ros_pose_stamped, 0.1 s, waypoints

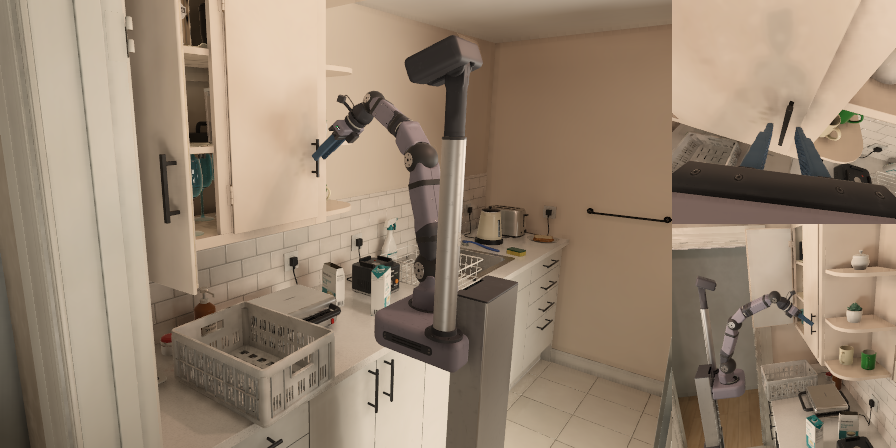R 581 -98 664, 76 11 -64, 15 -99 2, 40. Camera -568 1097 782, 65 -73 -21, -74 -67 0
pose: {position: {x: 0.5805, y: -0.0976, z: 0.6638}, orientation: {x: -0.903, y: -0.074, z: -0.423, w: 0.024}}
gripper: {position: 0.0400}

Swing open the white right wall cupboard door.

pose: {position: {x: 0.5873, y: -0.0968, z: 0.6583}, orientation: {x: -0.903, y: -0.070, z: -0.424, w: 0.023}}
